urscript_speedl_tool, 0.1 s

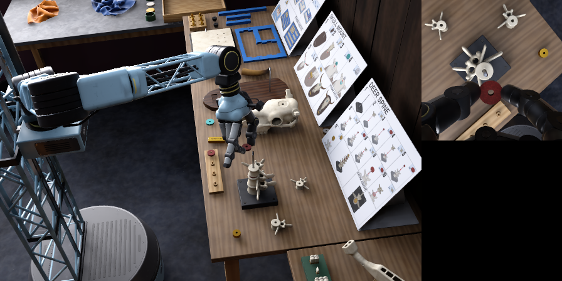R 32 962 1036, 20 95 -24, -62 -7 -78, 23, tips 0 -25 177, 30 125 157, 0 21 179, -30 -25 119. Base. Camera 2041, -5 67 74, 100 8 0

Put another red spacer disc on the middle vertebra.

speedl(in_tool([0.022, -0.011, 0.011, 0.00, 0.00, 0.00]), a=5)
rq_move(242)
set_thumb([0.000, 0.000, 0.000])
set_index([0.000, 0.000, 0.000])
set_middle([0.000, 0.000, 0.000])
set_ring([0.000, 0.000, 0.000])
set_base([0.000, 0.000, 0.00])
